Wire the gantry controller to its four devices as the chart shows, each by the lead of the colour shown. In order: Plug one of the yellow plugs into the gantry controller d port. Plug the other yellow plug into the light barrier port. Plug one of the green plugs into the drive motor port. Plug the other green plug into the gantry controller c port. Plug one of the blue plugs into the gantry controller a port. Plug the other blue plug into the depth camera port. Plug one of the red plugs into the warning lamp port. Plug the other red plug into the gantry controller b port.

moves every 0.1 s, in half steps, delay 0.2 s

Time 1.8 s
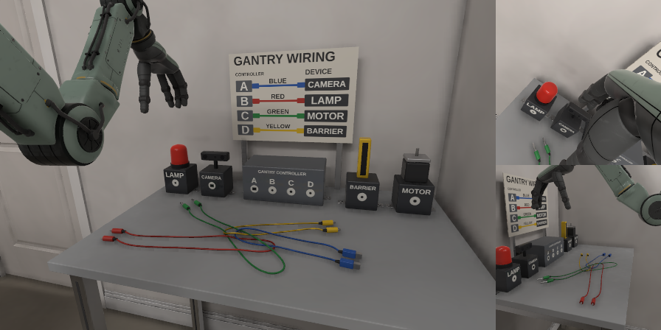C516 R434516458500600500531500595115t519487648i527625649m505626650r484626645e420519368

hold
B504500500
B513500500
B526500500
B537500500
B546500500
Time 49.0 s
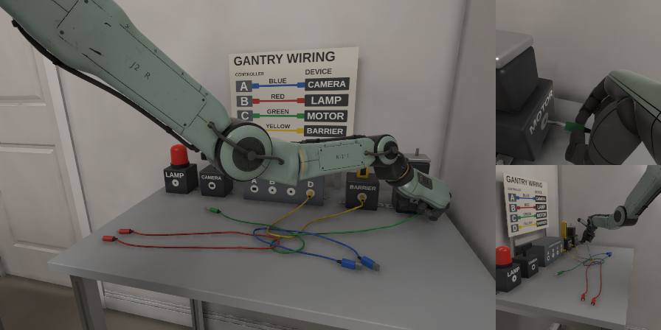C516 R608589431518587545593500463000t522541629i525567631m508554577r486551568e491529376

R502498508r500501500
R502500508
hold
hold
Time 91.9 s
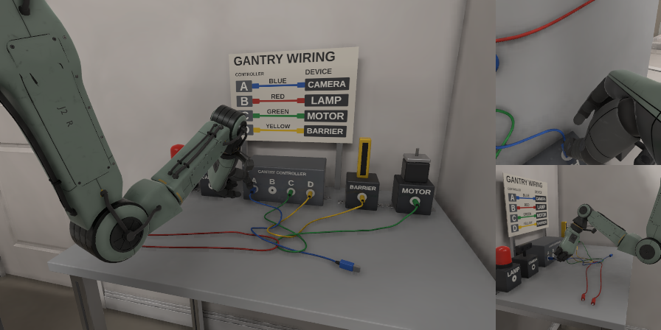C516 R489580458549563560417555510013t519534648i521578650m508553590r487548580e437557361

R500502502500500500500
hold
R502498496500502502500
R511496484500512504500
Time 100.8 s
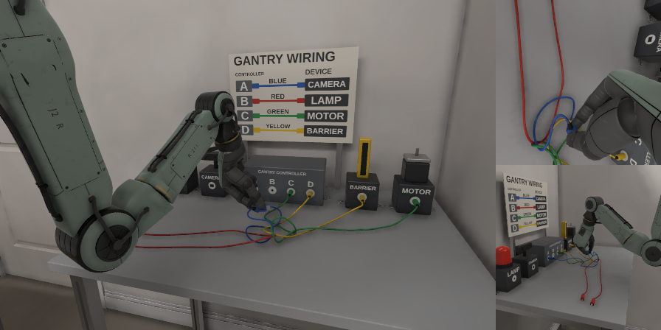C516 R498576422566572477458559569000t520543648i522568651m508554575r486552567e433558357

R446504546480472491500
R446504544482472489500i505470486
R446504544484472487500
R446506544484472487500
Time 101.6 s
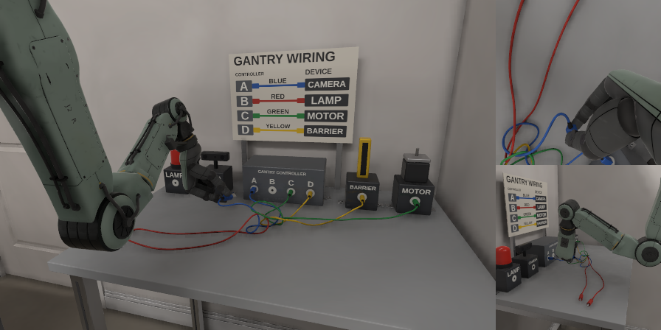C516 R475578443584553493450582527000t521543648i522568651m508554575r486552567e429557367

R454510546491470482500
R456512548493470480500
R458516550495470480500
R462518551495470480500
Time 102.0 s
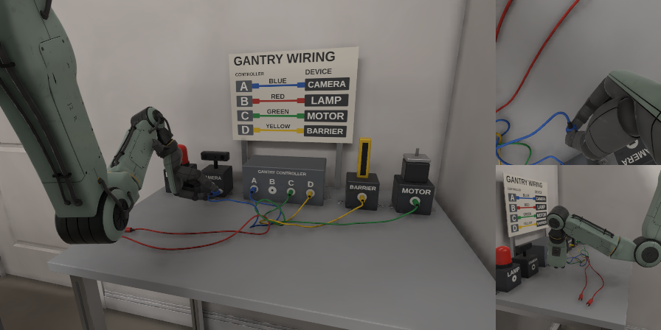C516 R465579454591540509459591510000t521543648i522568651m508554575r486552567e425556370

R468518551497470480500
R476520551499472482500
R484520547501476482500
R492520540501478484500
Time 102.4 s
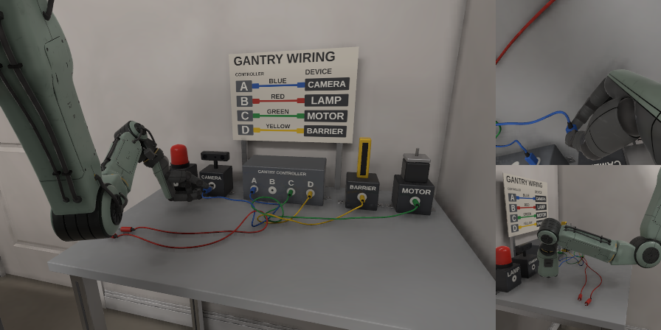C516 R457583467593526527474596499000t521543648i522568651m508554575r486552567e422556373

R499518532500482488500
R503510518500490494500
hold
Rt505529488i505473488
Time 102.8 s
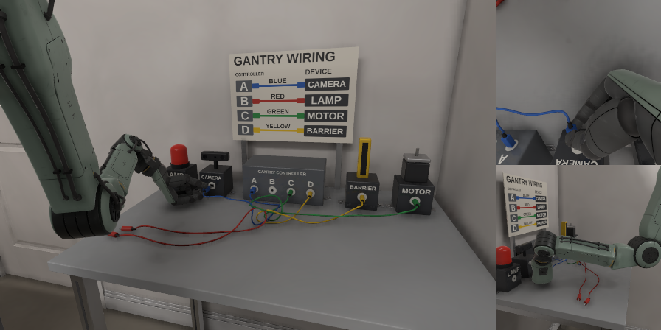C516 R456586476590516540485599495000t521543648i522568651m508554575r486552567e420555374

Rt504522492i504480492r500500499
R500500500500498500500t503515495i502487495m500500499
R502502506498498498500i501486495
R504504510m500500501
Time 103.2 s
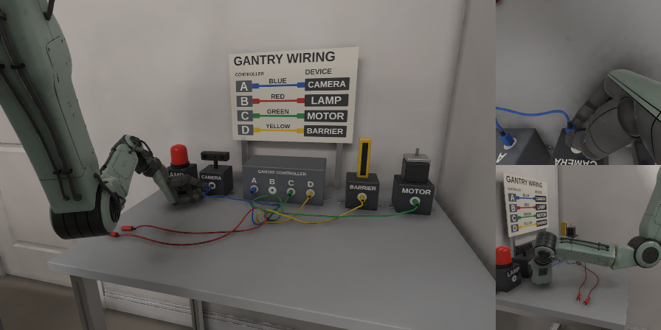C516 R456586476590515541485599495000t521543648i523569651m508554575r486552567e420555374

R504502510498500496500m500500501r500500501
R504500508498500494500
R502500508
R502500506498500498500
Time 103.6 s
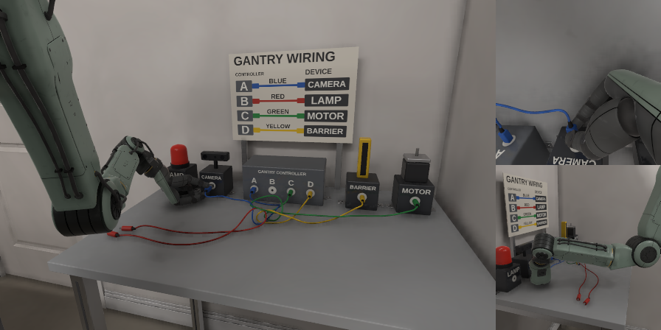C516 R457587478590514541488599494000t521543648i521570651m508554575r487552567e420555376

R502500504498500498500
R502500504500500496500
R500500504
hold
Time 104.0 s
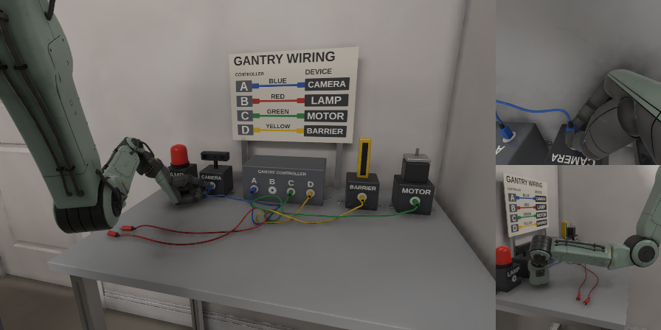C516 R457587479590512541490599493000t521543648i521570651m508554575r486552567e420554378

Rt502518494i503482493
Rt503521493i504479492
R502500500500498500500t504525490i505474489
R502500502498496498500t504528488i505472488
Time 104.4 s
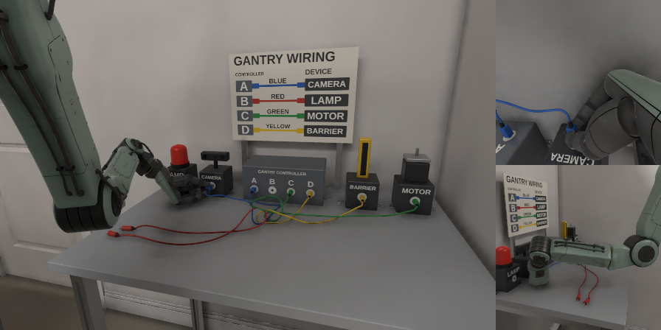C516 R457587479590511541491599493000t521543648i521569651m508554575r486552567e420554378

R502500502498496498500t504531487i506469486
R500500504498498496500
R502500506498498496500
R502500506
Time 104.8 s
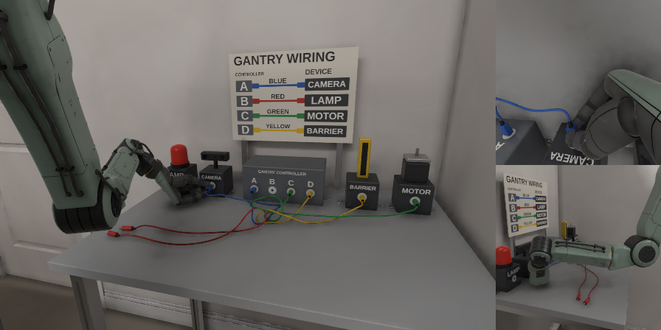C516 R457587479590511543492599492000t521544648i521569650m508554575r486552567e420554377

R502500508500500498500
R502498510
R504498510
hold
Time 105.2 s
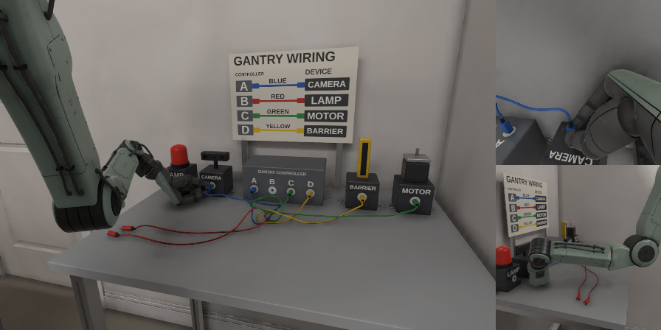C516 R457587480590509543494599491000t521544648i521569650m508554575r486552567e419554378

hold
R502500504t502523491i504476490
R502500502500498502500t501508498i502492498
R500498500502498508500t500499500i500501500
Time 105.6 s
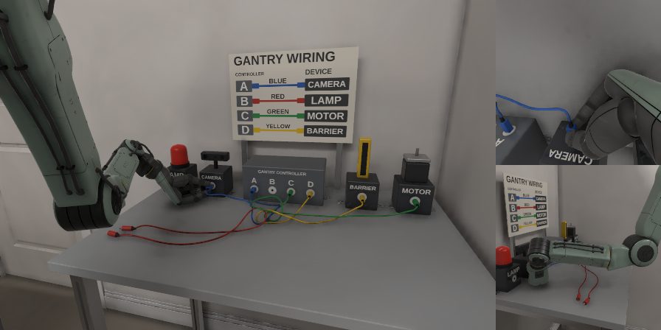C516 R457587480590509543494599491000t521544648i521569650m508554575r486552567e419554379

R502496498503498514500
R502496498505496520500t500499500
R502496496507496524500i500500499
R502496492507496526500t500497500i499502500
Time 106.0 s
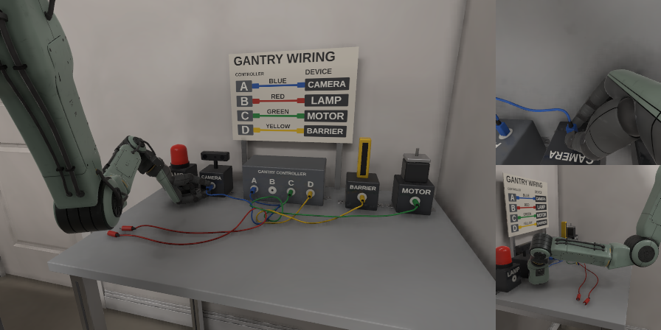C516 R457587480588515545487599492002t521542649i521572651m508554576r486552567e420554377

R502496488507494526500t500493499i499507499m500498503r500499503
R503496482509496526500t499492499i499507499m500499505r500499506
R503498480507496526500t499495500i500504500m500499509r500499506
R503498480507496524500t499499501m500500508r500499507
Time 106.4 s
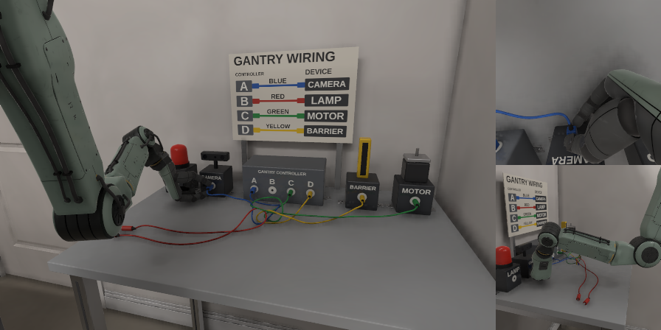C516 R457586478582530549467594497008t521537648i521576650m508553577r487551569e423556373

R503498484505496520500r500499505
R500500490m500500503r500498505
R500500498502500502500m500500503
hold
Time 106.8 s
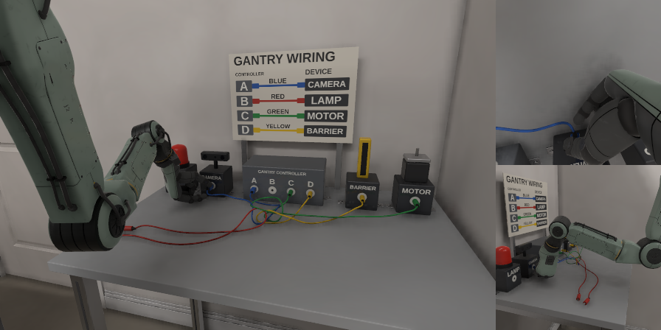C516 R457586475574541553452588500012t520534649i521578650m508552586r487550577e425557366

Rt499502500i500497500m500500502
Rt499506500i500494500
Ri500494500
Rt500506500i501493500
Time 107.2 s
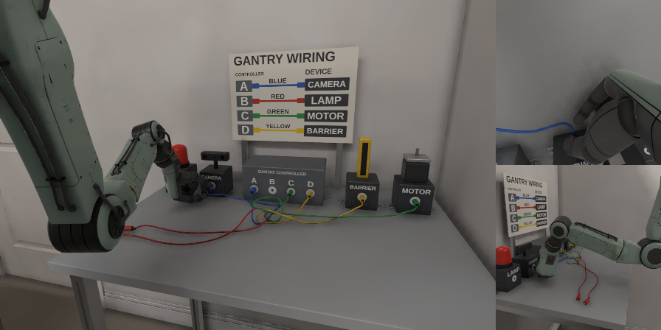C516 R457587475575540553452588501010t520536649i521577651m508552589r487548580e425557366

Rt500505500i501493500
Rt500505500i501493500
Rt500505500i501493500
Rt500501500i501493499
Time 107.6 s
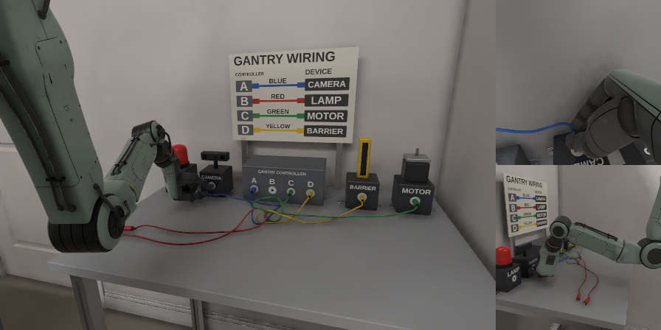C516 R457587475575540553452588501000t519543649i522568651m508552589r487548580e425557366

Ri501493498
Rt500506499i500495499
Rt501511497i501493498m500500499r500500499
Rt501514496i502489497m500500496r500500496
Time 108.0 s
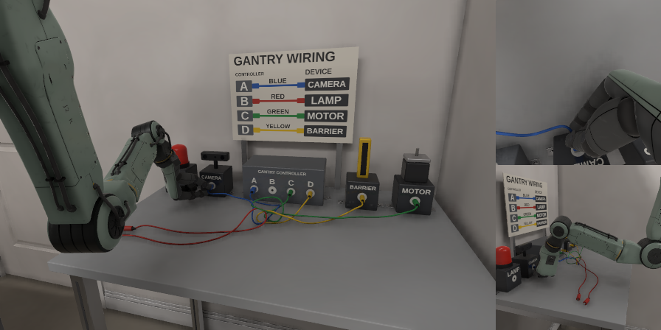C516 R457587475575540553452588501000t519542650i522564651m508552589r487548580e425557365

Rt501515496i502487496
Rt501514496m500500496r500500496
Rm500500496r500500497
Rt501515496i502487496m500500496r500500497
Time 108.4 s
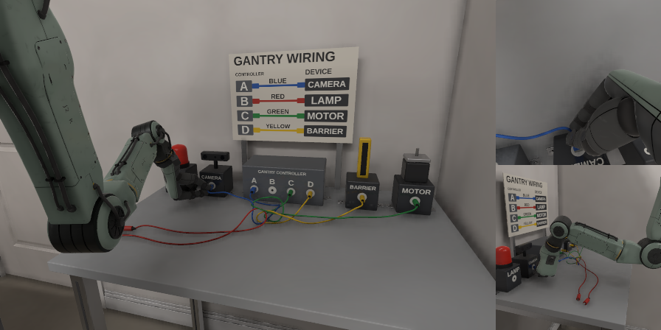C516 R457586474575540553452588501000t519544650i522563651m508552586r487548576e425557365

Rm500500496r500501497
Rt501515495m500500496r500501497
R502502506
R504502510m500501497r500501497
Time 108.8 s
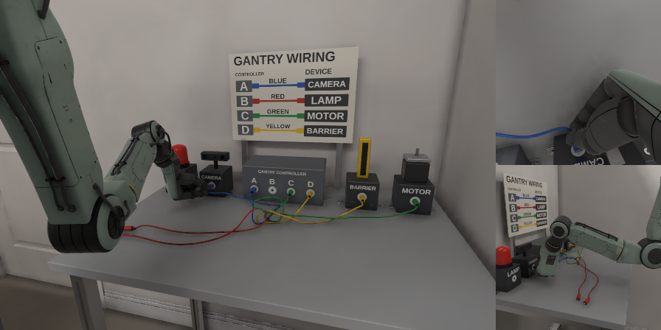C516 R457586474575540553452588501000t519545650i522564651m508552580r487549572e425557365

R501500514
R499498518
R501496520m500501499r500502499
R503496522
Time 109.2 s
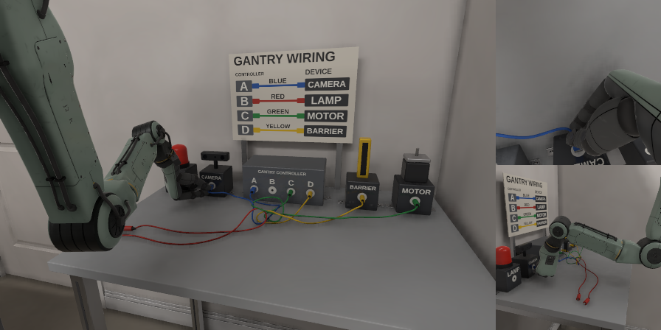C516 R457587475575541552452588501000t519544650i522564651m508553577r487550569e425557366

R505498524
R505498520
R505496520
hold
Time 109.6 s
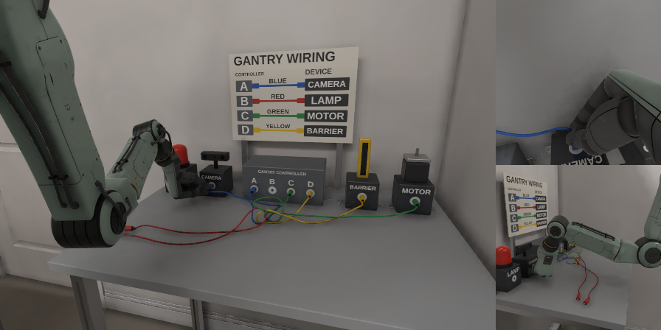C516 R457586477575541552452588501000t520545649i522564651m508554576r487552568e425557368

hold
hold
R504498510t500512496i502488496m500500501r500499500
R502500506t499503498i500499499m500499505r500498505
R502500504500498500500t499493499i499510500m500499510r500497509
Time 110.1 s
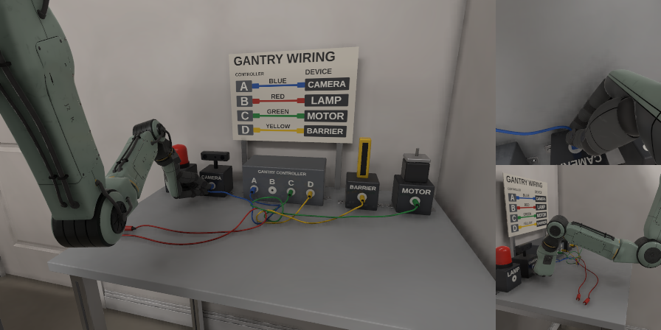C516 R457586477575541552452588501000t520545649i522564651m508554576r487552568e425557369

R500500500t499489499i498514499m500501509r500500508
Rt499489500i499513499m499500507r500499507
Rt500494500i499507499m499500503
Ri500502500
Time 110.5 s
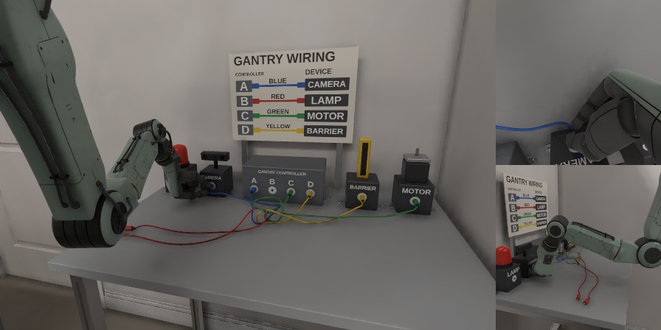C516 R457586477574541553452588501004t520540648i521572651m508553585r487549576e425557368

R500500498500500502500m500499501
R500498496503500514500i500499500
R500496492507500526500m500499501
R498490488509500532500
